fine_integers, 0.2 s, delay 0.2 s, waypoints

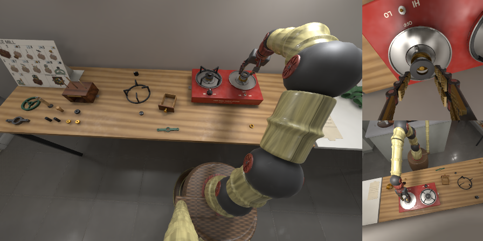R 734 -196 152, 37 -5 -93, 26 96 5, 58. Base. Camera 42 193 735, 47 2 -88, 5 -100 0
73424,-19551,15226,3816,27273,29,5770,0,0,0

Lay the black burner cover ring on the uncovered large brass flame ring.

73509,-19531,12974,3813,27253,19,5076,46,16,-1
